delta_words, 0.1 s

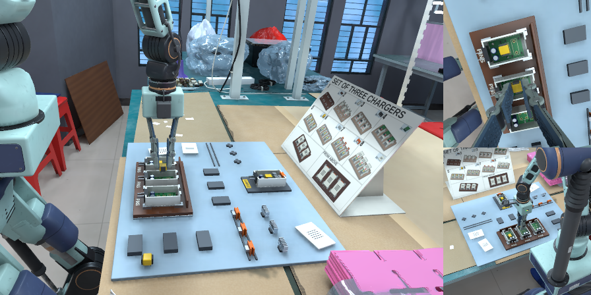R -120 399 785, 1 100 0, 98 -1 22, 18. Base. Camera 489, 3 41 91, 100 -8 0

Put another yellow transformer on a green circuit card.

R left 4 down 15 near 10 cw 1 close 6 B500500500
